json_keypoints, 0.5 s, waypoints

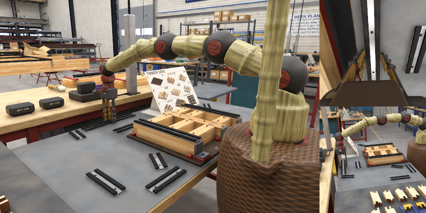R 837 234 23, -1 0 -100, -97 -23 1, 45. Base. Camera -300 708 436, 78 -56 -27, -58 -81 0
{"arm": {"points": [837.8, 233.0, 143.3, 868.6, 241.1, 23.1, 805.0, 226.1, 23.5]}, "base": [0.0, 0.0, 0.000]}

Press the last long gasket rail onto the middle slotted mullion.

{"arm": {"points": [830.5, 227.1, 204.3, 855.7, 235.5, 84.2, 804.4, 221.0, 84.3]}, "base": [0.0, 0.1, 0.000]}
